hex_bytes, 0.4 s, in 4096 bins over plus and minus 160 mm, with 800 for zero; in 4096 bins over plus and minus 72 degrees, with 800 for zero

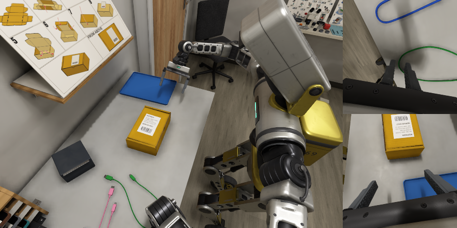R 33 635 737, -28 81 -52, -95 -18 24, 110. L -1 736 123, 0 100 0, -60 0 80, 22. Base. Camera 770, 3 75 66, 100 -5 0

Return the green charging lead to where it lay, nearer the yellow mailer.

8008008008008008000017F47F3903800800800CCC800800800
